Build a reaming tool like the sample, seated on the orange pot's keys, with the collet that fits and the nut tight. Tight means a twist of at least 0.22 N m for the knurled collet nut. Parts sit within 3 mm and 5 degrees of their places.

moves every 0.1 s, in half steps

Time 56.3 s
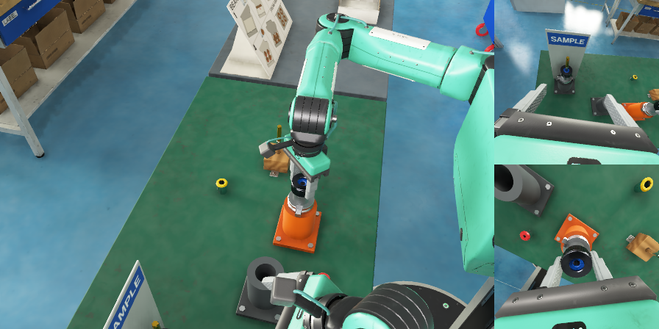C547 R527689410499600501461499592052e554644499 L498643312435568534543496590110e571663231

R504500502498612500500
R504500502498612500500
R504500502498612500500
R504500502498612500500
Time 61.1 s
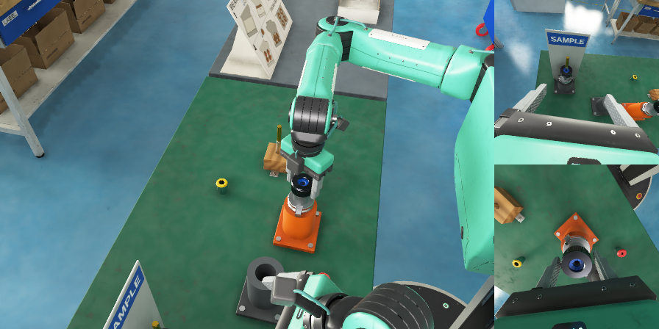C547 R528689410500600500574500432062e554646499 L498643312435568534543496590110e571664231

hold
hold
R504500502500500500479
hold
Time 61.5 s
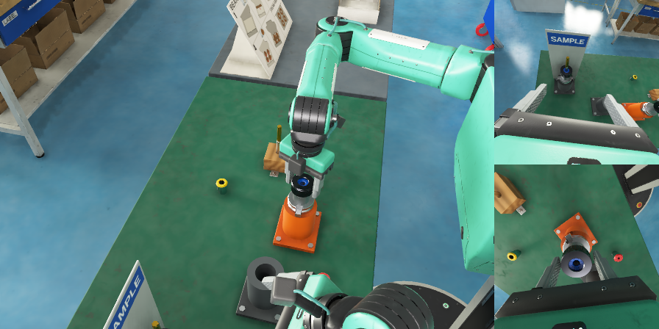C547 R528689410500600500578500437058e554646499 L498643312435568534543496590110e571664231

R502498502
hold
R502498500500520500500
R502498500500562500500
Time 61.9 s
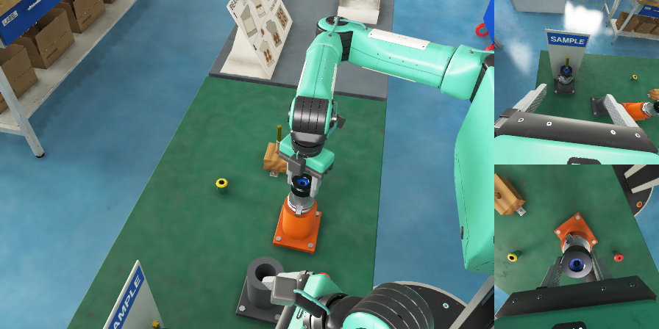C547 R528689410500600500575500433052e554646499 L498643312435568534543496590110e571664231

R502498500500594500500
R502498500500604500500
R502498500500606500500
R502498502500606500500e500496500
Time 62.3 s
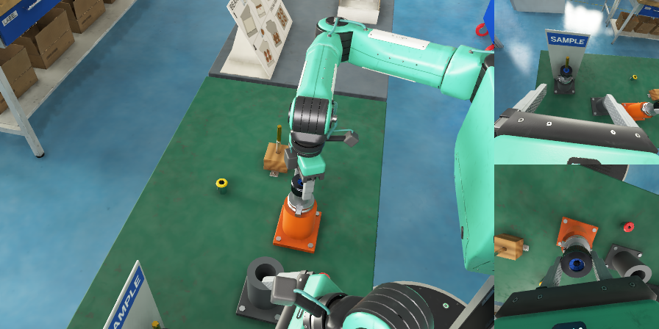C547 R528689410500600500512500401052e554647499 L498643312435568534543496590110e571664231

R502498502500608500500
R502498502500608500500
R502498502500606500500
R502498502500606500500
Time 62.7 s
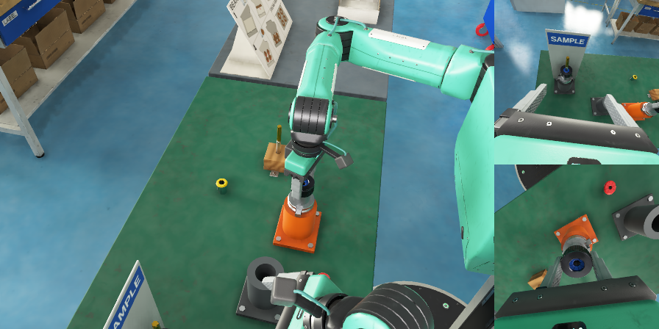C547 R528689410500600500438500421052e554646499 L498643312435568534543496590110e571664231

R502498502500608500500e498494498
R502498502500608500500
R502498502500608500500
R502498502500606500500
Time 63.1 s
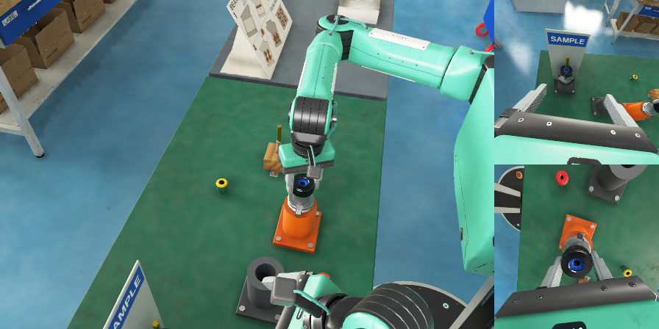C547 R528689410500600500401500488052e554646499 L498643312435568534543496590110e571663231

R502498502500606500500
R502498502500606500500
R502498502500608500500
R502498502500608500500
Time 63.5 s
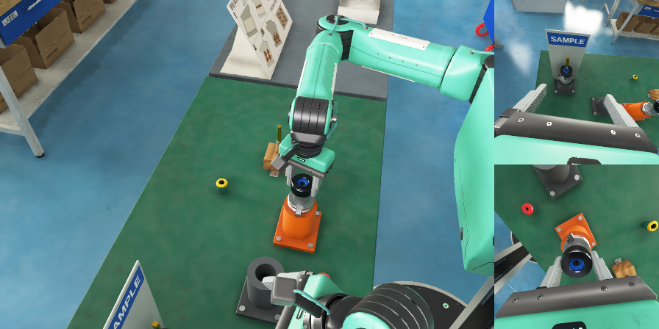C547 R528689410500600500421499562052e554646499 L498643312435568534543496590110e571663231

R504498502500586500500e500494500
R504498502500546500500
R504498502500514500500
hold
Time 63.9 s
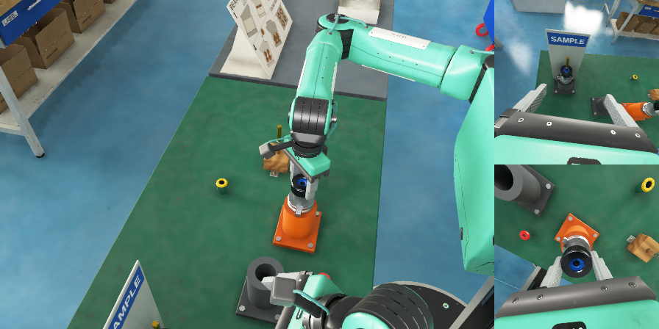C547 R528689410499600500451499587052e554645499 L498643312435568534543496590110e571664231

hold
R504498502500500500517
hold
hold
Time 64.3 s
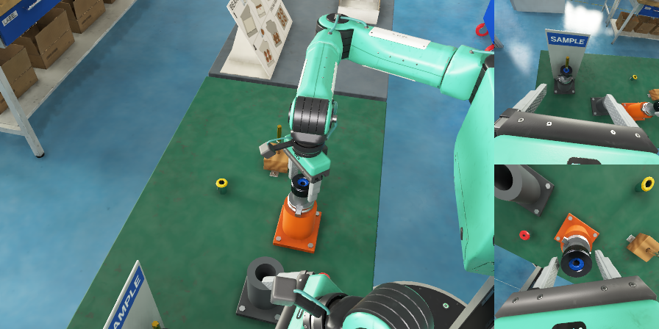C547 R528689410500600500452499588069e554645499 L498643312435568534543496590110e571664231

hold
R502492500
R502480500
R502458502
R501432504
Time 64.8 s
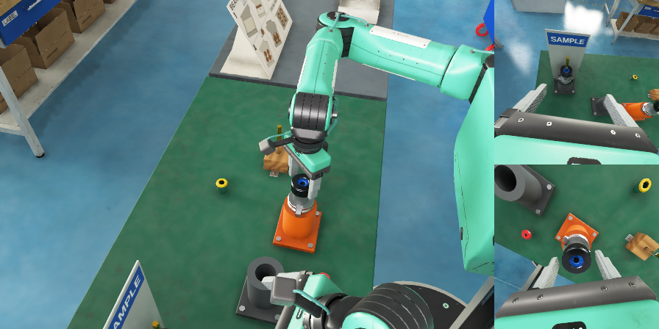C547 R528685410500600500452500587069e553642499 L498643312435568534543496590110e571664231

R502422512498500504500
R505434525495500505500
R508452545493498509500
R510470568490498517500
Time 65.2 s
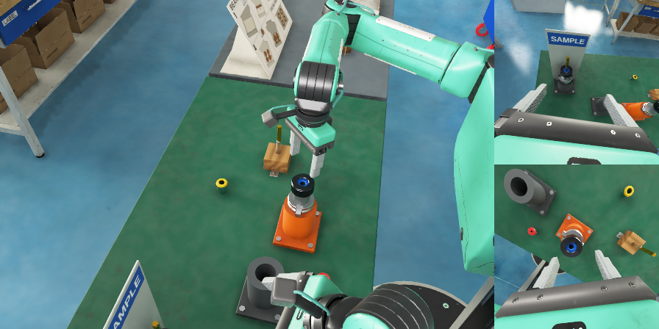C547 R528671415496600497451500587069e557636504 L498643312435568534543496590110e571664231

R511484586487498521476
R514492597485496524500
R516494601485496526500
R515496603485496526500
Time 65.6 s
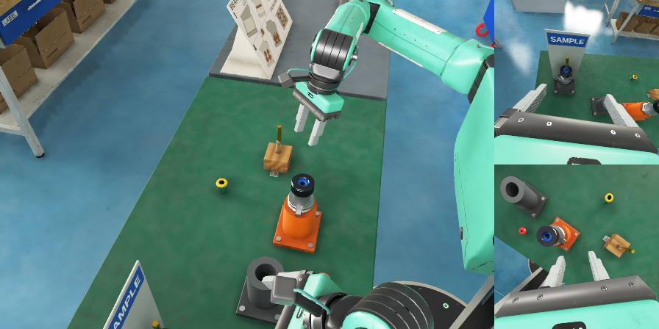C547 R530669434479597486449501586045e578641524 L498643312435568534543496590110e571664231

R511502602485496526500e645524583
R506514599482496528500e654528570
R502528595482496528500
R497546588482496530500
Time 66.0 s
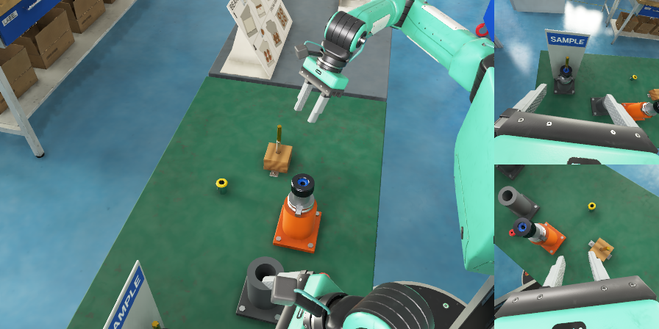C547 R531672455461588473446501584045e610647540 L498643312435568534543496590110e571664231

R490560579480496530500
R486572567480496530500
R483576554482496528500
R481578542485498524500
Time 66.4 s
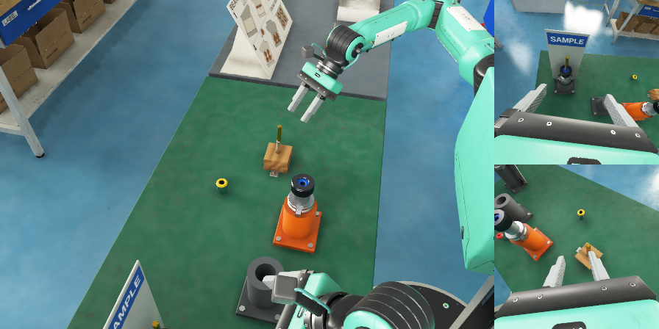C547 R528686469445573460443501582045e636650543 L498643312435568534543497590110e571664231

R484568532487498521500
R489546521492498515500
R495526511
R500510502498500504500
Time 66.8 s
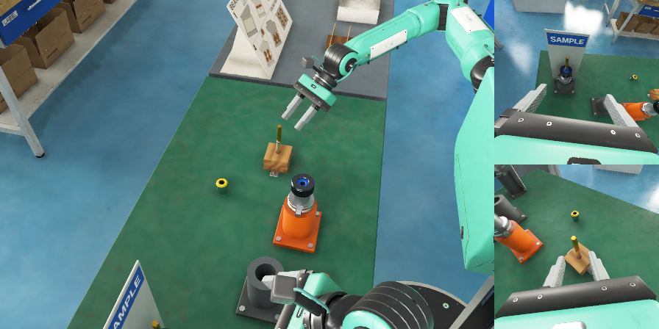C547 R525697475438564455442500581045e641651543 L498643312435568534543497590110e571664231

hold
R502498500500500500500
hold
hold
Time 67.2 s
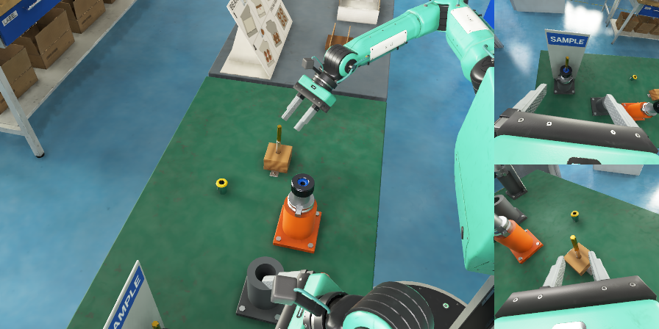C547 R525698475437563455442500581045e641651543 L498643312435568534543497590110e571664231

hold
hold
R500498496
hold
hold
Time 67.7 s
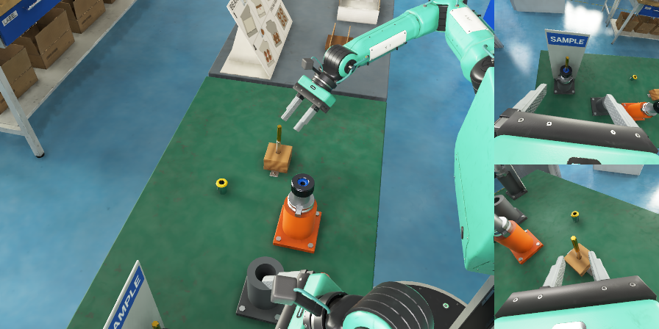C547 R524697474437564455442500581045e641652543 L498643312435568534543497590110e571664231

hold
R497504496
R489512489
R478524481
R470532478
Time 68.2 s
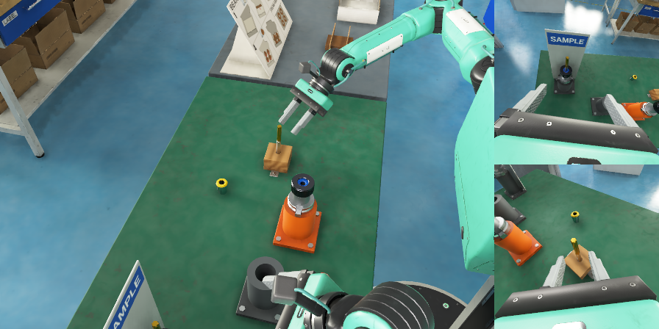C547 R522700472437564455442500581045e637654543 L498643312435568534543497590110e571664231

R471532476
R474526481e458520495
R482520484e466512496
R485514488
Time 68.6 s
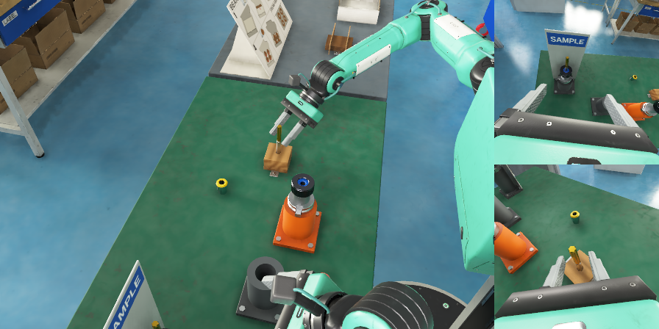C547 R516706468437564455442500581045e629659542 L498643312435568534543497590110e571664231

R493508493
hold
hold
R502498500500500500460
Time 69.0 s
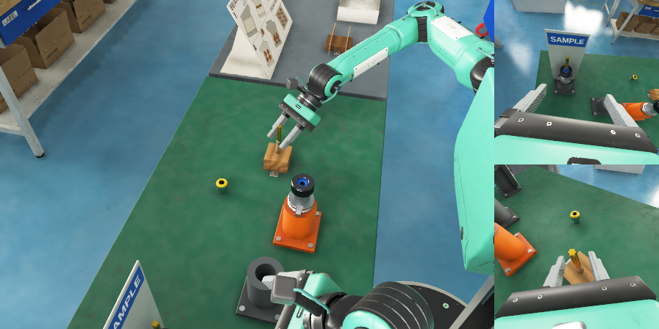C547 R515708467437564455442500581045e627659541 L498643312435568534543497590110e571664231

R502498500500500500460
R502498500500500500461
hold
hold
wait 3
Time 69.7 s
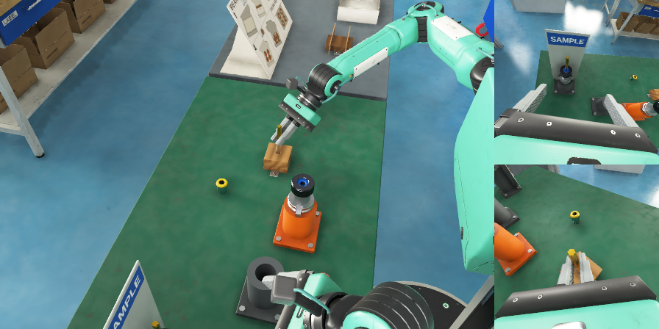C547 R514708467437564455442500581011e627659541 L498643312435568534543497590110e571664231

R502484498
R502464498
R502436498500498500500
R502418498500494500500
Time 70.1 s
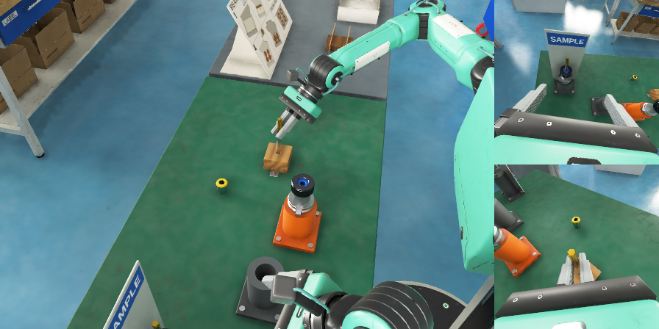C547 R515699467438564455441500581011e627658542 L498643312435568534543497590110e571664231

R503414492500486500500
R502418484500480502500
R503430464500476500500
R501436444500474500500
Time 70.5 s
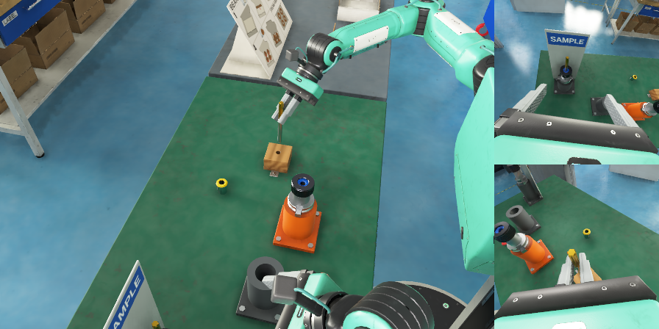C547 R515683462445564446430500571011e625655542 L498643312435568534543497590110e571664231

R502436424500470500500
R503434414498468500500e423496484
R504430408498466500500e414492479
R503430410500468502500
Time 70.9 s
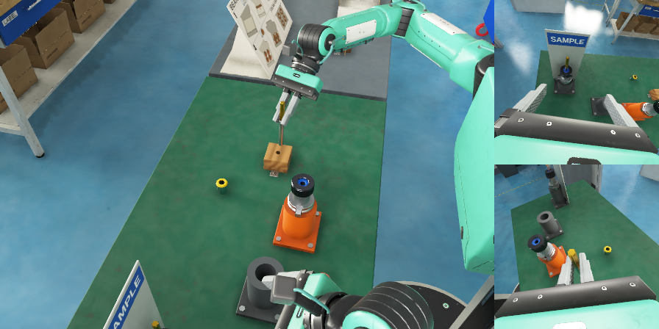C547 R515669443460564434415500552011e610654539 L498643312435568534543497590110e571664231

R504436418500470502500
R505444430500474500500
R504458450498480500500
R502474470498488500500
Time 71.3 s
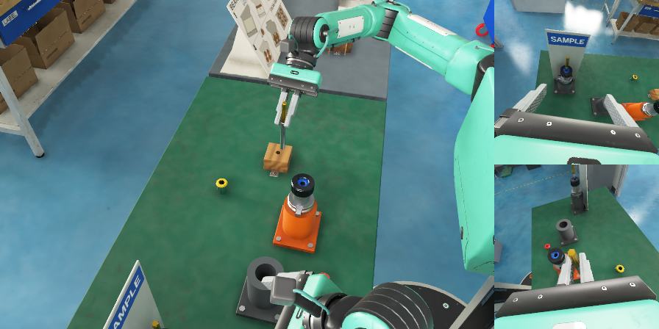C547 R516659430472564429407500537011e595652534 L498643312435568534543496590110e571664231

R504488486
hold
hold
hold
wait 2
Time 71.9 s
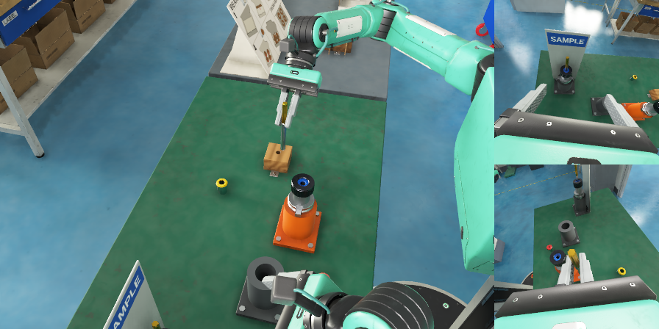C547 R516658429472564428407500536011e593652533 L498643312435568534543496590110e571664231

R502498502
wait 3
R509498489
R518498472
R529498445
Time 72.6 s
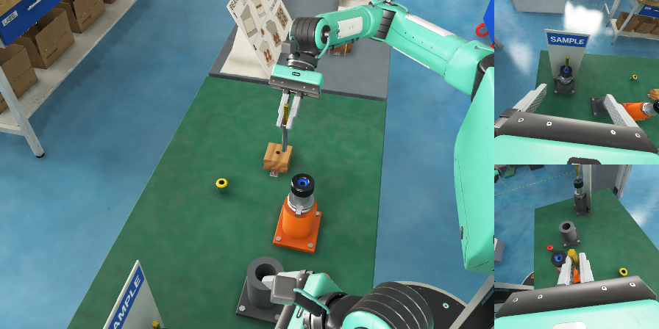C547 R517658427472564428407500536011e592652532 L498643312435568534543497590110e571664231

R538498424
R540496418e458486479
R538496426e460486479
R529506449e472496484
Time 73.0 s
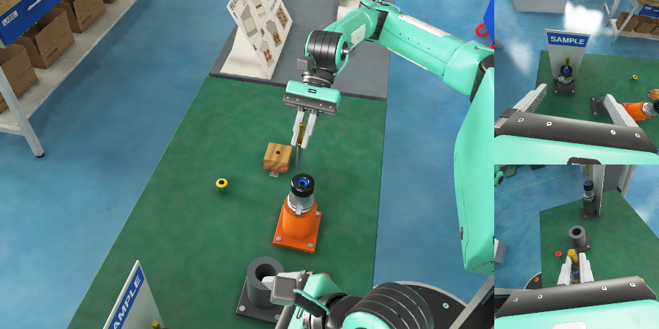C547 R525658411472564428407500536011e584650528 L498643312435568534543496590110e571664231

R518514472
R509518491
R504520499
R504520502
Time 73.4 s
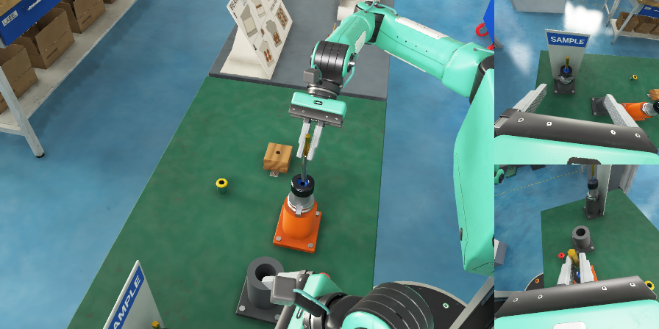C547 R527662407472564428407501536011e582651527 L498643312435568534543496590110e571663231

R504514502
R502506502
R502502500
hold
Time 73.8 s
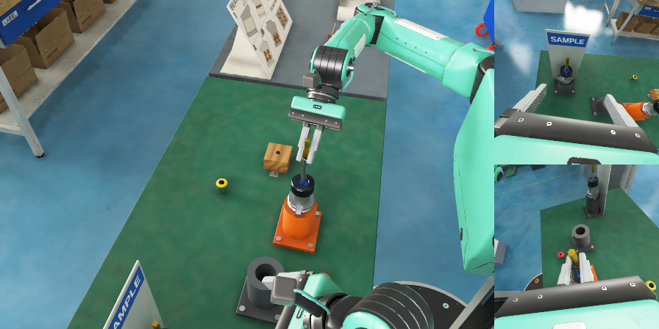C547 R527664407472564428407501536011e583652527 L498643312435568534543496590110e571663231

hold
R504506502
R504518502
R504532502
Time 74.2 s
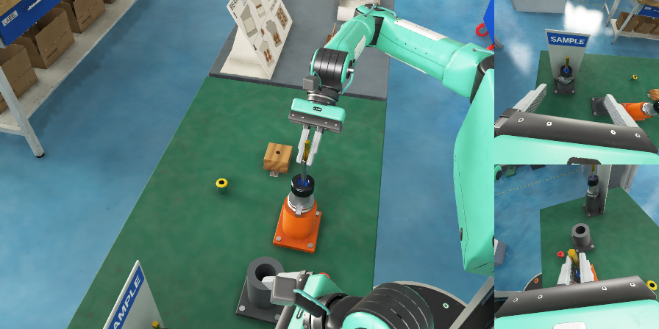C547 R527667407472564428407500536011e583654527 L498643312435568534543496590110e571663231

R504540502
R504538500
R502532502
R504522502
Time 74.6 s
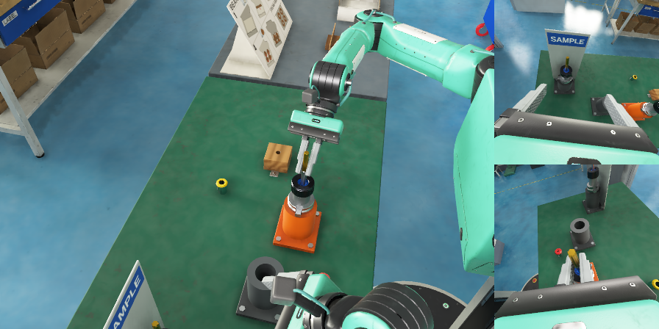C547 R527675407472564428407500536011e584658527 L498643312435568534543496590110e571663231

R504514502500500500540
R504506500500500500540
R502500500500500500539
hold
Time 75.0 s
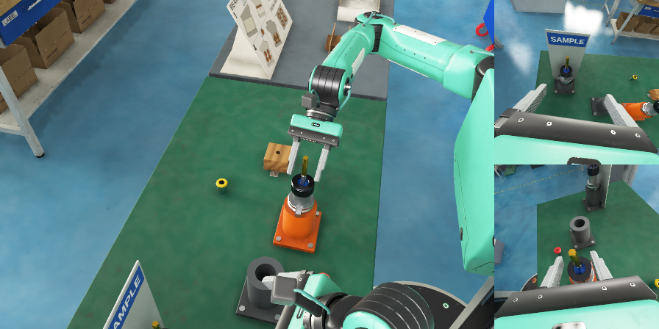C547 R527677407472564428407500536055e585659527 L498643312435568534543496590110e571663231

R502498502
hold
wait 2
R502504498500494500510
R502508496500488500500
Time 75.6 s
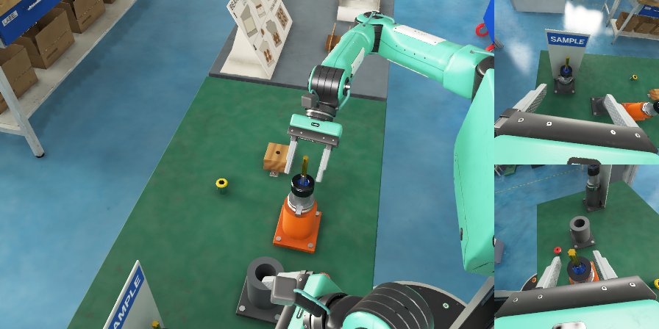C547 R527677407473564428406500535070e585659527 L498643312435568534543496590110e571663231

R503518492500478502500
R505528491500472502500e489516489
R505540495500474500500
R506548499500480500500
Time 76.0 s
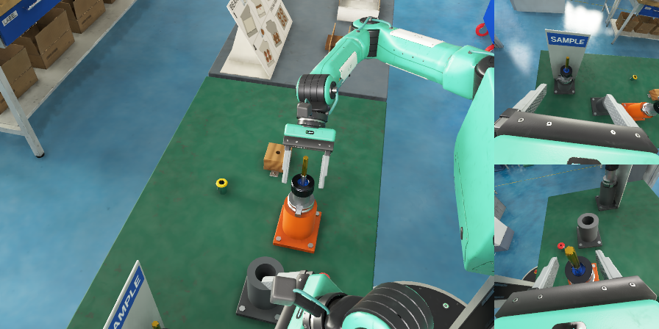C547 R527683405486564424402500518070e583663525 L498643312435568534543496590110e571663231

R506546501500486500500
R504532500500490500500
R504514500
hold
